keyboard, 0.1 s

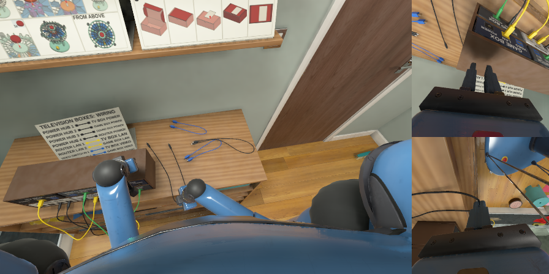R -113 836 150, -35 94 -4, 34 8 -94, 2. L -314 647 254, -20 88 42, -91 0 -42, 22. Base. Camera 873, 0 85 53, 100 0 0

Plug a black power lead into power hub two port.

R> f1 z19 L> f2 w11 q1
